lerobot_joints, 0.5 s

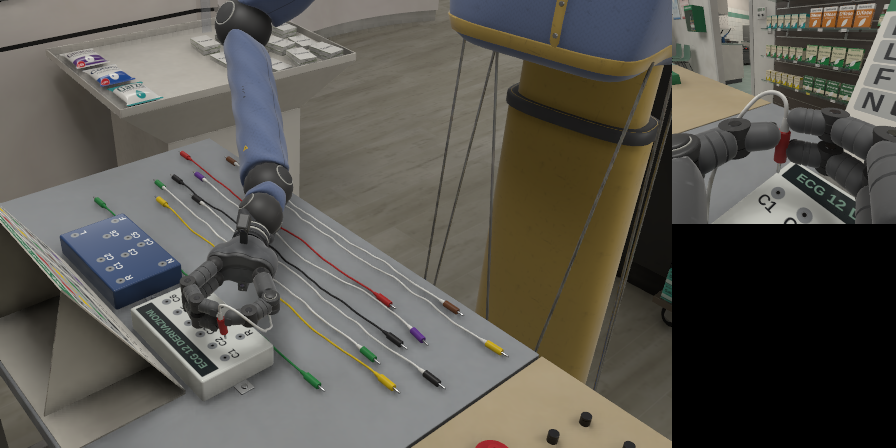R joints 31 42 -75 97 27 -5 137, 837 -69 116, 83 56 -7, 56 -83 -1, 5, tips 0 -15 158, 15 12 160, -15 13 160. Torso joints 926. Base. Camera 1382 607 836, -64 -55 -54, -67 75 3
{"j1.pos": 31.3, "j2.pos": 42.0, "j3.pos": -74.9, "j4.pos": 96.6, "j5.pos": 27.3, "j6.pos": -5.4, "j7.pos": 137.5, "grip.pos": 3, "thumb_x.pos": 0.0, "thumb_y.pos": -14.6, "thumb_z.pos": 158.3, "index_x.pos": 15.2, "index_y.pos": 11.8, "index_z.pos": 159.6, "middle_x.pos": -15.2, "middle_y.pos": 13.1, "middle_z.pos": 159.6, "t1.pos": 926.1, "forward.pos": 0.0, "left.pos": 0.0, "turn_left.pos": 0.0}

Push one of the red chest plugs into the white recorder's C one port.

{"j1.pos": 29.8, "j2.pos": 40.6, "j3.pos": -74.6, "j4.pos": 95.3, "j5.pos": 30.5, "j6.pos": -4.0, "j7.pos": 135.7, "grip.pos": 1, "thumb_x.pos": 0.0, "thumb_y.pos": -12.6, "thumb_z.pos": 157.4, "index_x.pos": 15.2, "index_y.pos": 10.6, "index_z.pos": 158.8, "middle_x.pos": -15.2, "middle_y.pos": 11.3, "middle_z.pos": 158.7, "t1.pos": 926.2, "forward.pos": -0.1, "left.pos": 0.1, "turn_left.pos": 0.0}
